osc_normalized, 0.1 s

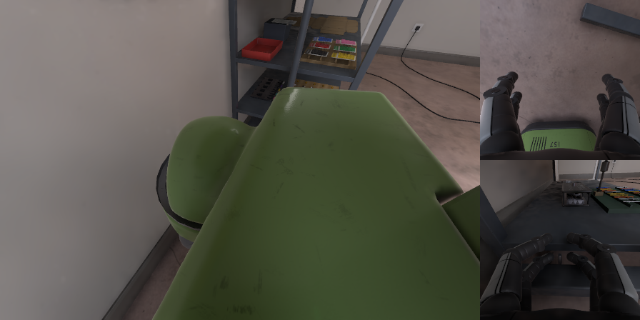R 65 -854 70, -24 -93 -27, -97 25 0, 21, tips 18 -19 146, 18 18 146, -18 19 146, -18 -18 146. L 47 571 249, 0 -1 -100, 100 -9 0, 126, tips 18 74 147, 18 -74 147, -18 -74 147, -18 74 147. Base. Head -83 49. Camera 42 -76 859, 8 -66 -75, -99 -12 0

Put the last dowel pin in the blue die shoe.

[0.000, 0.000, 0.000, 0.000, 0.000, 0.000, 0.66, 0.000, 0.000, 0.000, 0.000, 0.000, 0.000, 0.000, 0.000, 0.000, 0.000, 0.000, 0.000, 0.000, 0.000, 0.000, 0.000, 0.000, 0.000, -1.00, 0.000, 0.000, 0.000, 0.000, 0.000, 0.000, 0.000, 0.000, 0.000, 0.000, 0.000, 0.000, 0.000, 0.000, 0.000, 0.000, 0.000]
